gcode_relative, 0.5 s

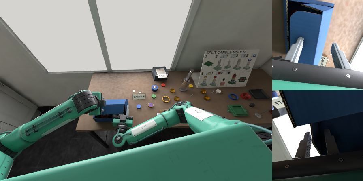R 464 -14 108, 97 -23 -9, 24 97 7, 28. L 477 114 169, 46 -9 -89, 87 -17 46, 59. Base. Head -12 52. Camera 128 -15 708, 60 -13 -79, -21 -98 0

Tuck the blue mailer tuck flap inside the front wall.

T1 G91 G1 X-26.7 Y3.0 Z1.7 A0.2 B0.4 C0.2 S28.5
T2 G91 G1 X0.0 Y0.0 Z0.0 A0.0 B0.0 C0.0 S59.5
